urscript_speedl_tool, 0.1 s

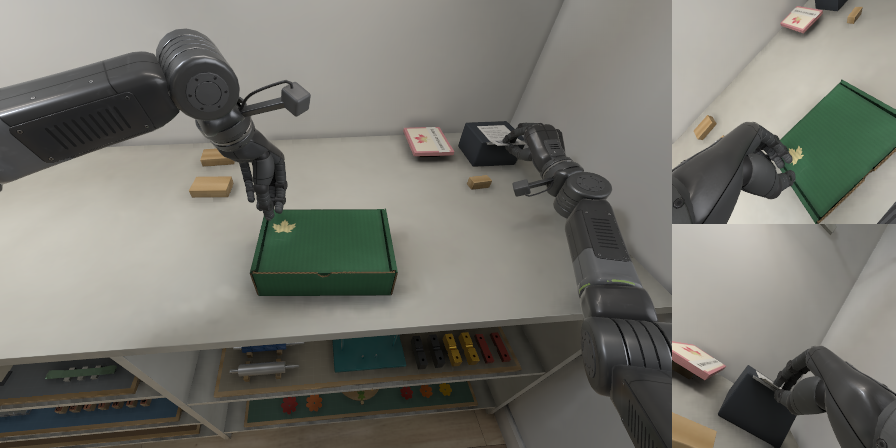R 426 373 647, -7 53 84, -5 -85 53, 0, tips 15 43 124, 24 56 126, 6 56 124, -10 41 57, -22 41 52. L -105 326 362, 3 94 -34, -19 -32 -93, 10, tips 15 -34 124, 21 -59 125, 4 -59 125, -12 -59 121, -28 -62 109. Base. Head 0 36. Camera 1275, 0 71 71, 100 0 0

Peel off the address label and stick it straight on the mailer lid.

speedl(in_tool([0.000, 0.036, -0.058, -0.10, 0.00, 0.00]), a=5) # right
rq_move(255) # right
set_thumb([0.000, 0.000, 0.000]) # right
set_index([0.000, 0.000, 0.000]) # right
set_middle([0.000, 0.000, 0.000]) # right
set_ring([0.000, 0.000, 0.000]) # right
set_little([0.000, 0.000, 0.000]) # right
speedl(in_tool([0.000, 0.004, -0.001, 0.00, 0.00, 0.00]), a=5) # left
rq_move(231) # left
set_thumb([0.000, 0.000, 0.000]) # left
set_index([0.000, 0.000, 0.000]) # left
set_middle([0.000, 0.000, 0.000]) # left
set_ring([0.000, 0.000, 0.000]) # left
set_little([0.000, 0.000, 0.000]) # left
set_base([0.000, 0.000, 0.00])
set_head([0.00, 0.00])
